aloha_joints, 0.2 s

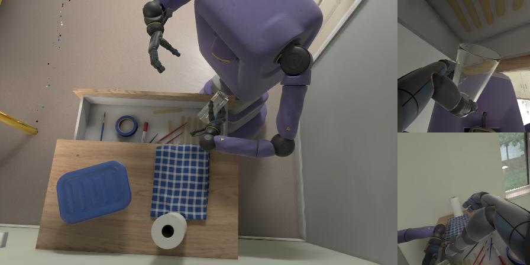R joints 47 27 -26 128 -114 62 -119, 425 -30 259, -14 88 -46, 91 30 28, 83, tips 17 -11 104, 26 92 107, 7 92 107. L joints 57 46 -69 95 -49 99 -59, 325 147 35, -56 -82 14, 56 -25 79, 54, tips 17 -7 106, 26 -76 107, 7 -76 107. Torso joints 374. Camera 653 462 1143, -17 -22 -96, -81 59 0
[0.998, 0.802, -1.213, 1.653, -0.848, 1.726, -1.038, 0.65, 0.017, -0.007, 0.106, 0.026, -0.076, 0.107, 0.007, -0.076, 0.107, 0.822, 0.470, -0.446, 2.240, -1.998, 1.082, -2.073, 1.00, 0.017, -0.011, 0.104, 0.026, 0.092, 0.107, 0.007, 0.092, 0.107, 0.374]

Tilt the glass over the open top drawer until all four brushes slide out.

[0.995, 0.809, -1.212, 1.664, -0.841, 1.725, -1.030, 0.47, 0.018, -0.034, 0.101, 0.026, -0.055, 0.103, 0.007, -0.064, 0.106, 0.822, 0.470, -0.446, 2.240, -1.998, 1.082, -2.073, 1.00, 0.017, -0.011, 0.104, 0.026, 0.092, 0.107, 0.007, 0.092, 0.107, 0.374]
